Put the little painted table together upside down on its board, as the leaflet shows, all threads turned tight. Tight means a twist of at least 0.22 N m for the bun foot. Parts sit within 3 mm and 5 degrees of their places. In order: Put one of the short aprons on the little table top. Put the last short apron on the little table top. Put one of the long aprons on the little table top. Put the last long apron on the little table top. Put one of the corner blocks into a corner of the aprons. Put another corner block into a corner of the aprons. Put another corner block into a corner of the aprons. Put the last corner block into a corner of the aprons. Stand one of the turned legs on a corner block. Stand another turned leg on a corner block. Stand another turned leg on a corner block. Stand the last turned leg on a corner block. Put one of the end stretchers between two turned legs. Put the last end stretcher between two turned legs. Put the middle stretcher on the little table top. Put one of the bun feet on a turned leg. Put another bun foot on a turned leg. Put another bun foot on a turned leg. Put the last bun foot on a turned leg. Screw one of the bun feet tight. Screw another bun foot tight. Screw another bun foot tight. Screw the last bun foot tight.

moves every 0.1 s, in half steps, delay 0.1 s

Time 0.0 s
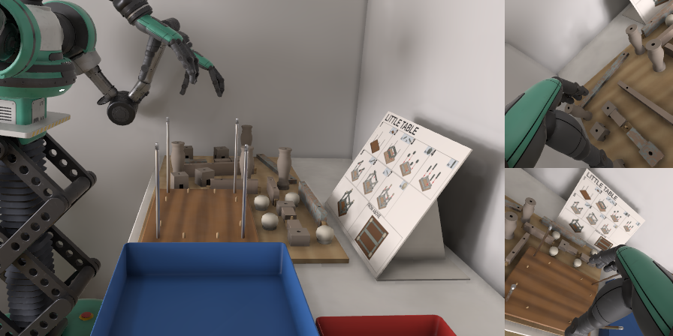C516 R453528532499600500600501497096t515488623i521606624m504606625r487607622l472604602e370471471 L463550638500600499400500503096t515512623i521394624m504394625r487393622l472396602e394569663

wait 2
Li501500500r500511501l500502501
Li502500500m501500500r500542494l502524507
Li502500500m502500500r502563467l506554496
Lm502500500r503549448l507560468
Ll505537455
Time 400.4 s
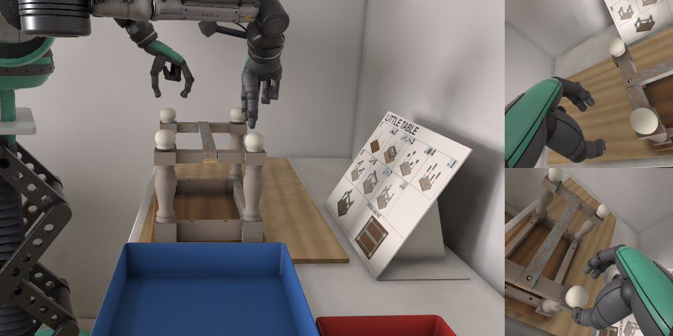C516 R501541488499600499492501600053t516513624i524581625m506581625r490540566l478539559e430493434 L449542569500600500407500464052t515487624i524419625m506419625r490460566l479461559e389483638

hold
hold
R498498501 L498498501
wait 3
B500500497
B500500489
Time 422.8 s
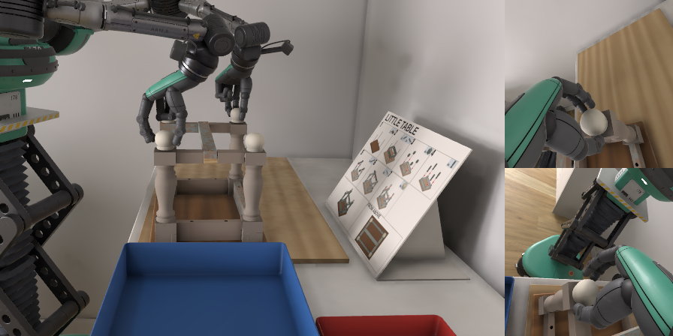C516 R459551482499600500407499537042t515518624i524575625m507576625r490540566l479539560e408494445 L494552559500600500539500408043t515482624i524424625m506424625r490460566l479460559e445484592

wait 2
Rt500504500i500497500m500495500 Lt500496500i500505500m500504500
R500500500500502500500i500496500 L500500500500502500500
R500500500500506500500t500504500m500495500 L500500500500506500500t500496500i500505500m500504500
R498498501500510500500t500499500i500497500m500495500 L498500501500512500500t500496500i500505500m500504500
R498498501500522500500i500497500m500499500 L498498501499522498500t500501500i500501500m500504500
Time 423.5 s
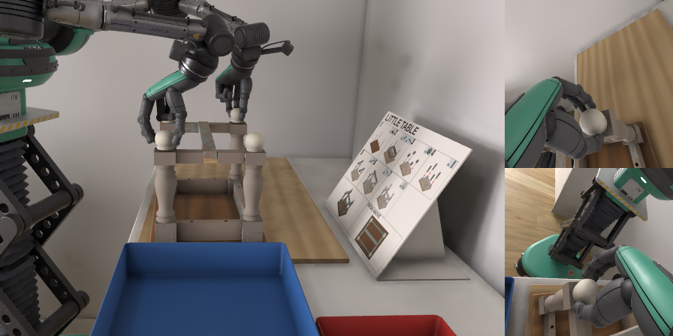C516 R459551481499600500408499539036t515520624i524572625m507572625r490540566l479539560e408495445 L494552559500600500538500407036t515479624i524428625m506428625r490460566l479460559e445484592

R498500501500540500500i500497500e484496474 L498498501499540498500t500496499i500502499m500501499
R498500501500572500500t500506500i499500500m499497499r500500499l500500499 L501498502502570499500t500490498i499505499m500502499r500500497l500500498
R498498501502598499500t501511498i499498499m499494498r500500497l501501498e445496428 L501500502502596499500t501485497i499507498m500504498e483462550
R498498501502612499500t501515497i499496499m500492497l501500497 L501500502499610498500t500486497r500500497l501500497
R497496503502614499500i500495499r500500497l501501497e419492420 L501498502499614498500t500485497i500506499m500506499r500500497
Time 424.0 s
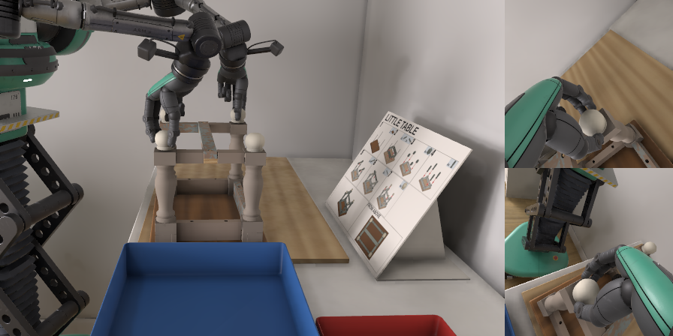C516 R459551482499600500438500579034t515521624i523569625m506571626r490540565l479539559e401494435 L494552559500600500488500401033t516478624i523430625m506430625r490460564l478460557e443478599

R500496504502614499500i500494499m500490497r500500497 L501498502499614498500l501499498
R500496504502614499500r500500497l500500498e419478443 L502498504500610500500r500500497l500500498e465506596
R500494504504606498500r500500497l500500498 L503498503499602498500t501486497l500500498
R502494504503596497500r500500497l500500498 L503498503499596498500m500505498r500499497l500500498
R502494504501588497500e462446489 L503498503499588498500e461534578
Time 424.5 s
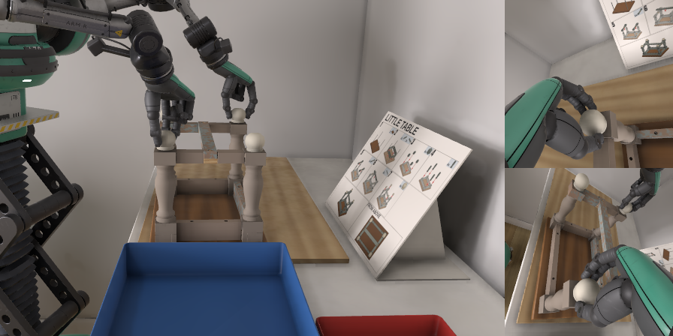C516 R459552482499600500535501594032t514522624i524568625m507571626r490540560l479540555e382490419 L494552559499600500409499458032t515479624i524431625m506431625r490460560l479460554e435477622

R500494504502580499500t502513498r500501498l500501498 L503498503499578498500t500485497r500499498l500499498
R500494504502574499500 L505498502499574498500
R500494504500574500500e498474505 L505498502499574498500
R500496504500576500500t504513497r499501499l500501499 L504498500498574501500m500504499r500499499l500499499
R502496504500578500500 L504498500498576501500
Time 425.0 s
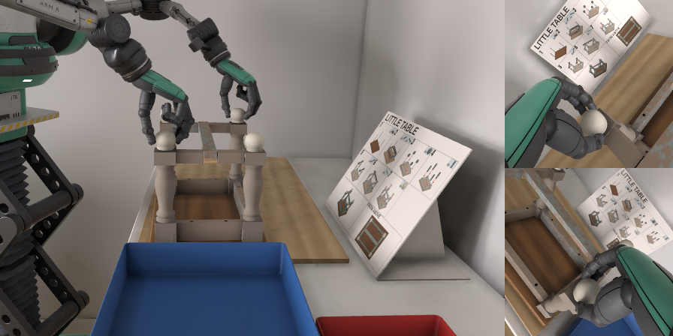C516 R460552482499600500589501545032t513522624i524568625m507571626r490541558l479541552e376479418 L494553559500600501405500531032t516479624i524431625m506431625r490459557l478459552e426483637

R502496504500578500500 L505498502497578499500
R501496502500578500500r500501499e540484530 L505498502497578499500t499485497r499498499
R501496502498580501500 L505496502500576500500
R501496502498584501500 L504496500498582501500
R503496501498592501500e565486560 L504496500498592501500e530560471
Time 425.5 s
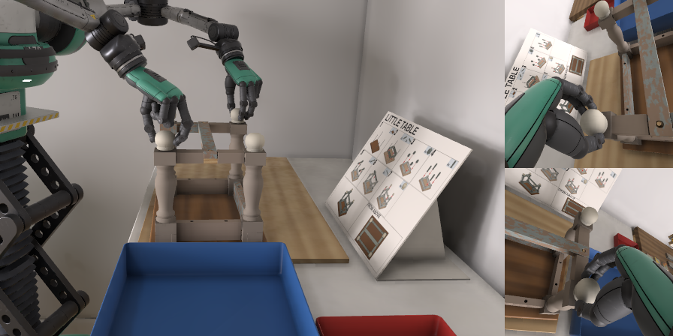C516 R460552482499600501597501475032t515523624i524569625m507572626r490542556l478542551e385477424 L494553559500600502448499585032t517478624i524431625m506431625r490457556l478458551e425488639

R502498499498600501500 L504496500498600501500
R502498499498608501500e568500572 L503498501496606502500
R501498497499614503500 L501498497496612502500t497487497i498508498
R501498497499616503500t501511498m499489497r500501499l500500499e557516571 L500498496499614503500e559506389
R499498498499598503500 L500498496499596503500
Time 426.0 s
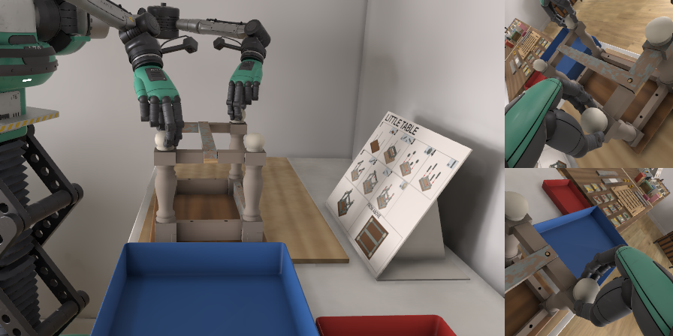C516 R461552482500600501538501408032t517523624i524569625m507571626r490542556l478542551e401476440 L494553559501600500537499593032t517477624i524429626m506430625r490457556l478458551e436498625

R498498501498554501500 L500496496499554503500
R498498501t500512498
hold
L499498498
Rt499508498i499497499m500494498 L499498498501498502500t498493499i499506499m500504499
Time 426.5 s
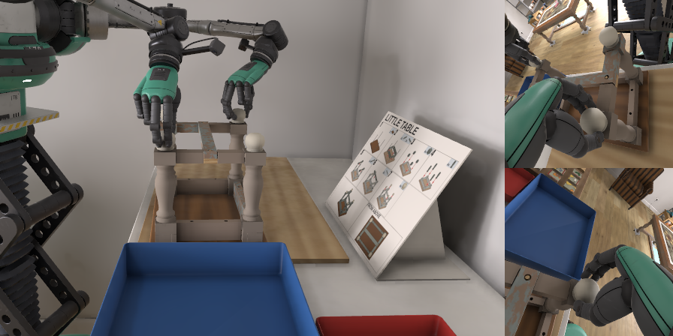C516 R461552482500600500494500400032t517522624i524568625m506570626r490543556l478542551e407479447 L494553559501600500574500568032t517476624i524429625m506430625r490457556l478458551e442498612

R498498501500494500500t500501500i500499500m500499500 L499496498501494502500t500499500i500501500m500501500
R499498503500474500500t500499500i500501500m500501500 L501498497501474502500t500501500i500499500m500499500
R500498504500432500500t500499500i500501500m500501500 L502498499500432500500t500501500i500498500m500498500e472494568
R500498504500396500500t500498500i500502500m500502500e455474446 L501498502498398501500t500502500i500498500m500497500
R496496506500382500500t500497500i500503500m500502500 L497496503498382501500t500502500i500498500m500497500
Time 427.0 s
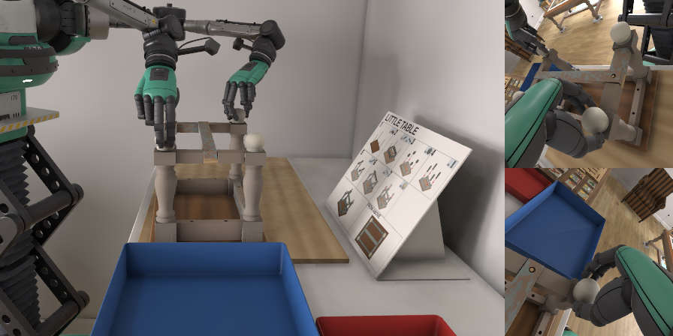C516 R461552482500600500517500401035t517521624i524570625m506572626r490543556l478542551e405478444 L495553558501600501556498583035t517478624i524426626m506429625r490457556l478458551e440498618

R495496504499386498500t500496500i500504500m500503500 L496496502498384501500t500503500i500497500m500497500
R496498502499396498500t500498500e433500432 L497498499496394502500i500498500r500501501l500500501e447482566
R496500502499404498500m500501499 L499500498496404502500t499502500i499500500r500502504l500502504
R498498501501410497500 L502500499498410501500r500501503l500501503
R498500501502416499500t499500500i500501500m500501499r500498504l501499504e441514452 L500500500498416501500r500501506l501502505
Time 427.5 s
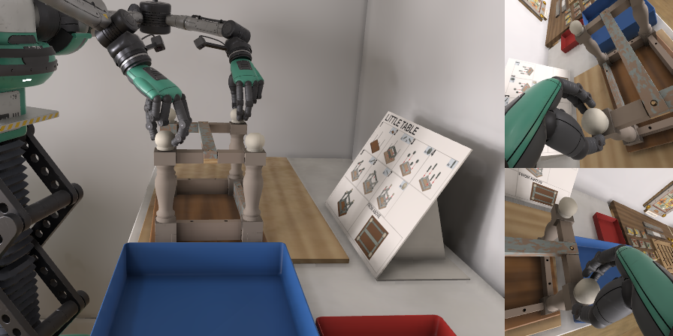C516 R460551483499600499592500460042t517517624i524574625m506575626r490543556l478542551e389476427 L495552559500600501462499593042t516481624i524423626m506425625r490458557l478459552e426494639

R497498499502418499500m500501500l500499503 L500498500498418501500l501500503
R499498498501422497500r500497504l501498505 L499498503500420500500r500500504
R499500498501424497500t499500500r500499505l500500503 L501498502500422500500r500500502l500500502
R499500498499426498500m500499500l500500503 L501500502500424500500t499500500r500500502
R500498496499428498500r500501503l500500503 L501500502500424500500
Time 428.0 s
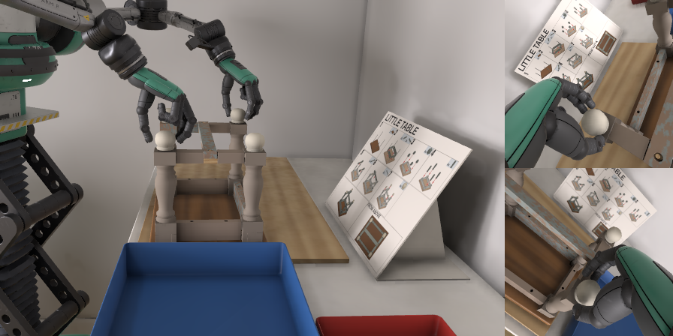C516 R459552483499600500594501533043t516517624i524575625m506577626r490540561l478540556e377480418 L494552559500600500410500543042t516482624i523424626m506425625r490459564l478460557e424491641

R500498496500428500500r500500502l500500502 L500500500500426500500l501500501
R500502496500426500500r500500502 L500500500501426502500r500501501e536490455
R500502496500420500500r500500502l501500501 L500502500501420502500
R498502496498410501500 L500500500503408501500l500501501e548488427
R498502496498400501500 L498502501502398504500
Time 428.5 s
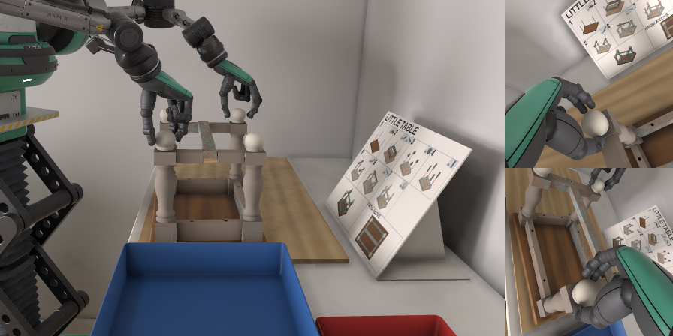C516 R459551483499600500552501585043t515517624i524575625m506576625r490540565l478540559e379487418 L494552560500600499403500476043t515482624i523424626m506425625r490460566l479460559e432489631

R499502498500390500500l500499501e572526546 L498500501502390504500
R499498498500382500500 L497500499502384504500
R499500498497380499500e584508576 L495502498502382504500e535488400
R499504498497380499500 L494506496500382504500e523466397
R501500497497380499500 L498496496501380502500e515464398
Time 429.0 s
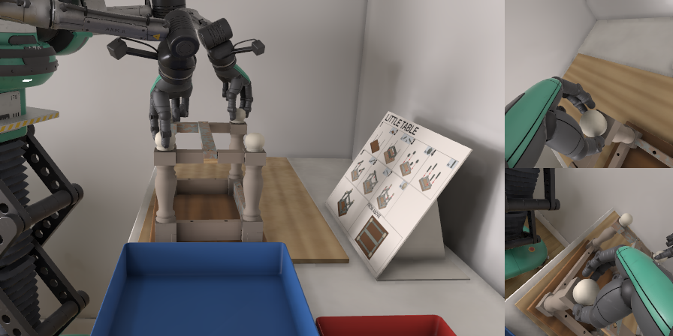C516 R459551482500600500456500590043t515517624i524575625m506576625r490540566l479539560e397494430 L494553560500600500468500405043t515482624i523424626m506425625r490460566l478461560e443489608

R501500497496392502500 L498496496501392502500e509482419
R501496497496434502500 L498496496501434502500
hold
R499500498497496499500
hold
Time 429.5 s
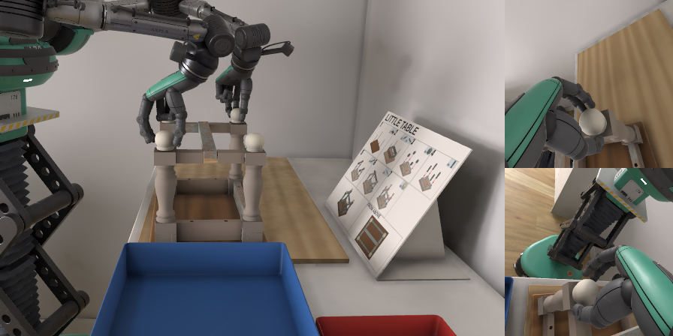C516 R459551482499600501407499538043t515517624i524575625m506576625r490540566l479539560e408494445 L494553559500600500540500408042t515482624i523424626m506425625r490460566l478461560e445484591

hold
hold
hold
R500498500
R502498499
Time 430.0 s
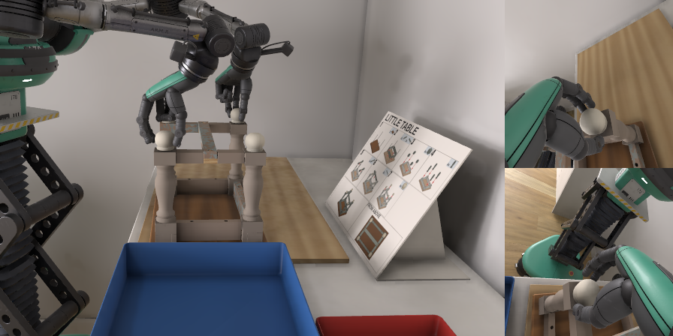C516 R459552481499600500407499538043t515517624i524575625m506576625r490540566l479539560e408494445 L494553559500600500539500408042t515482624i523424626m506425625r490460566l478461560e445484591

hold
hold
Rt500501500m501499500 Lt500499500i500501500m500501500
Rt500505500i500496501m501495500 Lt500495500i500506500m500505500
R498500501500502500500m500495500 L500498500499502498500
R498500501500506500500t499505500i500495500m500495500 L500498500499506498500t500495500i500506500m500505500
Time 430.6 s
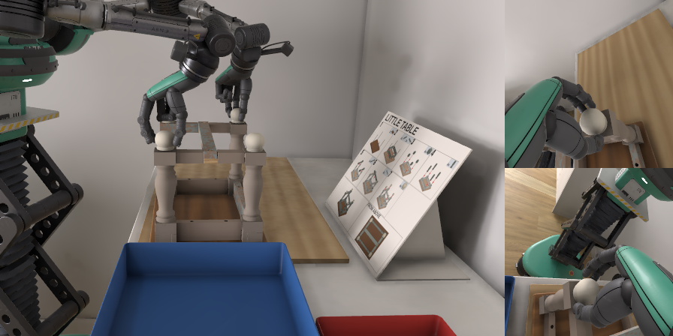C516 R460551481499600500407499538038t516520624i524573626m507573626r490540566l479539560e409494445 L494553559500600500539500408037t515480625i523428626m506428625r490460566l478461560e445484592

R500498500500510500500t499500500i500498500m500499500 L498498501500510500500t500498500i500502500m500501500
R500498500500522500500t500505499i499497499m500497499r500500499l500500499 L498498501500522500500t501493499i500504499m500503499r500500499l501500499e496484506
R498500501500540500500t501511498i499495499m500495498r500500497l501500497 L500500500500540500500t501487497i499507498m500505498r500500497l501500497
R498500501499572498500t502515497i499493498m499492497e465500448 L501498502500570500500t501485497m500505498
R499498503502598499500r500500497l501501497 L501498502499598498500t500485496i499509498m500507498r500500497l501499497
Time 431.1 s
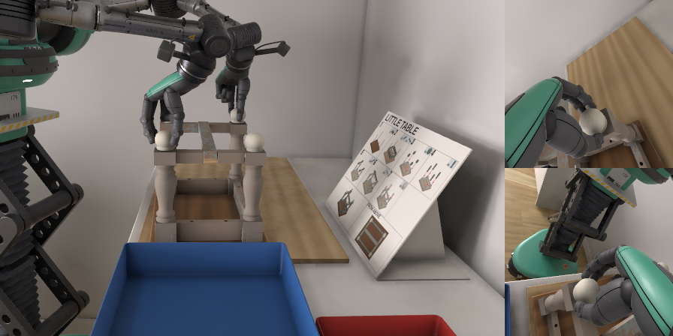C516 R459552482499600500419500558033t515522624i523569625m507571625r490540564l479539558e407495442 L494553559500600500516500401032t515478624i523430626m506430625r490460564l479461558e444482594

R499498503502612499500t502514497i499493499m499491498r500500497l501500497e430494420 L501498502499610498500t501487497i500508498m500506498r500500497l501499497
R499498503502614499500r500500497l500500498 L503498503499612498500t501485497i500509498
R502496504502614499500r500500497l500500498e417482430 L503498501499612498500r500500497l500500498
R502496504502614499500t501514497m500492497r500500497l500500498 L503496501499612498500r500499497l500500498e464506598
R503496503504606498500 L503496501499604498500l500500498
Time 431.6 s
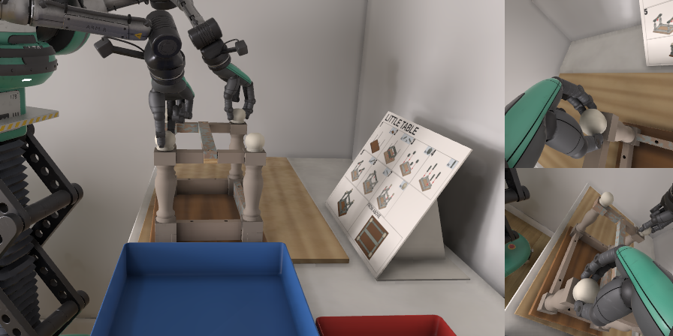C516 R459552482499600499507501600032t516523624i523569626m506571626r490540560l479540554e389493424 L494553560500600500425500434032t514478624i524430625m506431625r490460560l479460554e438475612

R503496503503596497500r500501498l500501498e446458474 L504496500499596498500e462534586
R503496503501588497500 L504496500501588497500r500499498l500499498
R502496504502580499500 L504496500499580498500t502486497i499507499m500504499
R502496504503574501500t500515497r499501499l500501499 L504496500499574498500t502484497m500505499r500499499
R502496504503574501500e502476508 L504496500499572498500r500499499l500499500
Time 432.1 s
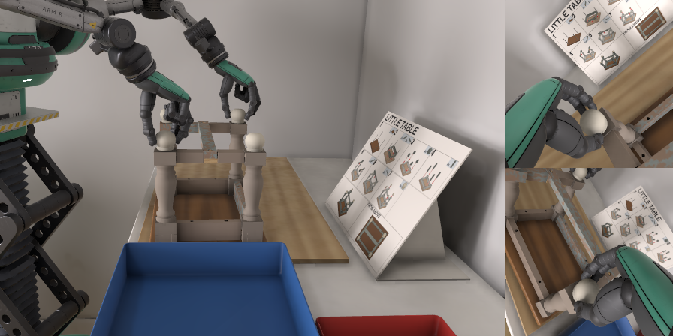C516 R460552482499600499578501562032t515522624i523568626m506570625r491541557l479541552e377482418 L494553560500600500401500511032t515479625i524431626m506432625r490459557l478459551e429482633

R502496504501576502500 L502498499500576500500t501484496l500499500
R503496503500578500500r500501499 L502498499500578500500r499499499e487506515
R503496503500580500500 L502498499498578501500
R503496501500580500500 L504496500498576501500e505528502
R504496500500580500500 L504496500498578501500
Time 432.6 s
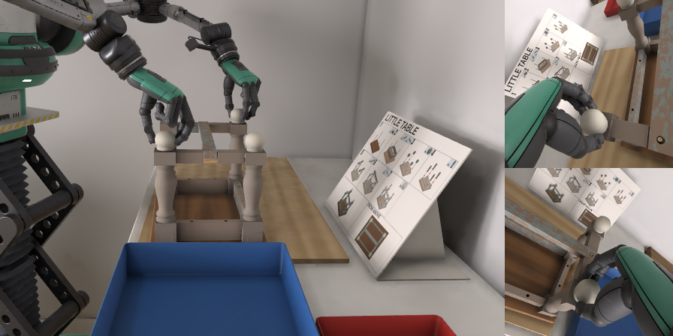C516 R460552483499600501600501497032t513523624i523568626m506571625r490542556l478541551e380478421 L494553559500600501431500572032t516479624i524431626m506432625r490458556l478458551e424485640

R504496500498586501500e558482550 L502496499500584500500e520552482
R504498498499594503500t504514497r500501500 L501496497500592500500i498509498m500503499r500499500
R503498497499602503500e569492567 L499498498499600503500
R503498497499608503500 L498498496499608503500
R503498497499614503500e565512574 L498498496499612503500t498486497i498511497m500505499
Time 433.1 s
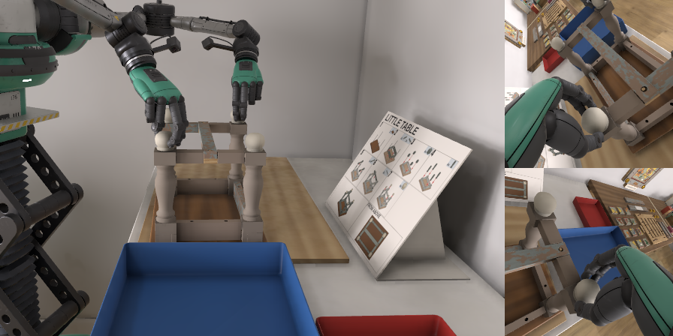C516 R461552482500600501565501424032t515522625i523568626m506570625r490543556l478541551e395475433 L495553559501600501506499600031t517477624i524429626m506431625r490457556l478458551e431495634

R500498496499616503500 L497498497499614503500
R499498498499598503500e540518554 L497498497499598503500
R497498499499556503500 L497498497501556502500
R498498501
L497496499502504504500
